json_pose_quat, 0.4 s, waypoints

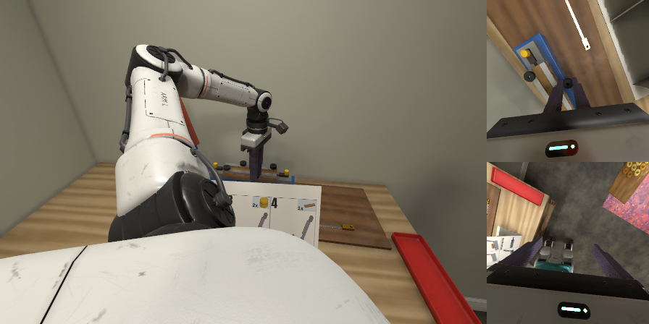R 435 -72 460, 0 0 -100, 0 -100 0, 128. L 240 687 127, 0 0 -100, -63 -78 0, 23. Base. Head 80 32. Camera 86 88 564, 15 83 -53, 98 -18 0
{"right": {"position": [0.435, -0.072, 0.460], "rotation": [0.000, -1.000, 0.000, 0.000], "gripper": 0.128}, "left": {"position": [0.240, 0.687, 0.127], "rotation": [0.001, -0.942, 0.335, 0.000], "gripper": 0.023}, "base": [0.000, 0.000, 0.000], "head": [1.389, 0.560]}

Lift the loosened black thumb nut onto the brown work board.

{"right": {"position": [0.434, -0.073, 0.460]}, "left": {"position": [0.233, 0.670, 0.070], "rotation": [0.002, -0.735, 0.679, 0.002], "gripper": 0.013}}
